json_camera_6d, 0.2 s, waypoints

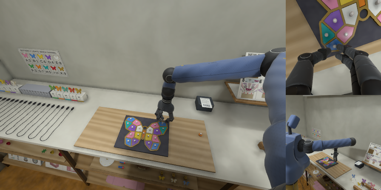R 150 178 928, 0 78 62, -80 -37 47, 12, tips 0 -18 177, 15 17 178, -15 16 178. Head -17 38. Camera 785, 0 -78 -62
{"arm": {"position": [0.150, 0.178, 0.928], "rotation": [-0.596, 0.499, -0.629, -0.803, -0.372, 0.465], "gripper": 0.012, "thumb": [0.000, -0.018, 0.177], "index": [0.015, 0.017, 0.178], "middle": [-0.015, 0.016, 0.178]}, "head": [-0.298, 0.668]}

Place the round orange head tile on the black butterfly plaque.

{"arm": {"position": [0.176, 0.177, 0.916], "rotation": [-0.657, 0.472, -0.588, -0.753, -0.405, 0.518], "gripper": 0.012, "thumb": [0.000, -0.017, 0.177], "index": [0.015, 0.017, 0.178], "middle": [-0.015, 0.016, 0.178]}, "head": [-0.297, 0.668]}
